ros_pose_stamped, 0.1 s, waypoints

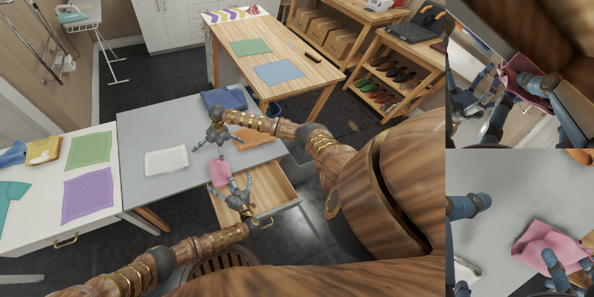R 681 -210 869, 0 0 -100, -99 14 0, 110, tips 0 -65 179, 146 0 157, 0 65 179, -146 0 157. L 482 -207 809, 95 0 -30, -30 0 -95, 2, tips 0 8 179, 116 0 177, -1 -14 181, -122 0 175. Base. Head -20 56. Camera 103 -27 1766, 52 -19 -83, -34 -94 0
right_pose: {position: {x: 0.6812, y: -0.2097, z: 0.8694}, orientation: {x: -0.656, y: 0.755, z: 0.001, w: 0.000}}
right_gripper: {position: 0.1100}
right_thumb: {thumb_x: 0.0000, thumb_y: -0.0648, thumb_z: 0.1791}
right_index: {index_x: 0.1456, index_y: 0.0002, index_z: 0.1574}
right_middle: {middle_x: 0.0004, middle_y: 0.0648, middle_z: 0.1787}
right_ring: {ring_x: -0.1463, ring_y: 0.0000, ring_z: 0.1573}
left_pose: {position: {x: 0.4822, y: -0.2074, z: 0.8086}, orientation: {x: -0.570, y: 0.571, z: -0.417, w: 0.418}}
left_gripper: {position: 0.0017}
left_thumb: {thumb_x: 0.0000, thumb_y: 0.0076, thumb_z: 0.1794}
left_index: {index_x: 0.1157, index_y: 0.0001, index_z: 0.1773}
left_middle: {middle_x: -0.0009, middle_y: -0.0137, middle_z: 0.1808}
left_ring: {ring_x: -0.1225, ring_y: 0.0000, ring_z: 0.1750}
base: {forward: 0.0000, left: 0.0000, turn_left: 0.000}
head: {pan: -0.348, tilt: 0.977}

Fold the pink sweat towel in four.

right_pose: {position: {x: 0.6823, y: -0.2088, z: 0.8694}, orientation: {x: -0.654, y: 0.757, z: 0.001, w: 0.003}}
right_gripper: {position: 0.1104}
right_thumb: {thumb_x: 0.0000, thumb_y: -0.0650, thumb_z: 0.1791}
right_index: {index_x: 0.1457, index_y: 0.0002, index_z: 0.1579}
right_middle: {middle_x: 0.0004, middle_y: 0.0652, middle_z: 0.1787}
right_ring: {ring_x: -0.1453, ring_y: 0.0000, ring_z: 0.1578}
left_pose: {position: {x: 0.4831, y: -0.2071, z: 0.8058}, orientation: {x: -0.572, y: 0.572, z: -0.417, w: 0.414}}
left_gripper: {position: 0.0000}
left_thumb: {thumb_x: 0.0000, thumb_y: -0.0254, thumb_z: 0.1533}
left_index: {index_x: 0.1154, index_y: 0.0001, index_z: 0.1775}
left_middle: {middle_x: 0.0003, middle_y: 0.0371, middle_z: 0.1377}
left_ring: {ring_x: -0.1287, ring_y: 0.0000, ring_z: 0.1708}
base: {forward: 0.0005, left: 0.0002, turn_left: 0.000}
head: {pan: -0.346, tilt: 0.977}
